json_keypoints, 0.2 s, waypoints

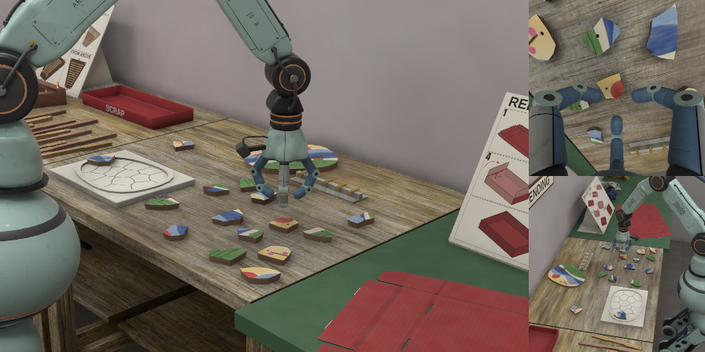R 432 -192 55, -1 1 -100, 68 74 -1, 45, tips 0 -31 132, 27 15 133, -27 15 133. Base. Camera -548 -1307 660, 60 72 -35, 77 -64 1
{"arm": {"points": [433.7, -193.1, 175.1, 409.9, -216.5, 55.3, 454.1, -168.3, 54.9], "thumb": [0.0, -30.9, 132.4], "index": [26.5, 15.4, 132.6], "middle": [-26.6, 15.2, 132.9]}, "base": [0.0, 0.0, 0.000]}

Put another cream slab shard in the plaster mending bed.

{"arm": {"points": [444.6, -246.8, 166.5, 417.9, -266.6, 46.7, 469.7, -226.8, 46.4], "thumb": [0.0, -31.2, 132.6], "index": [26.6, 15.5, 132.5], "middle": [-26.9, 15.2, 132.8]}}
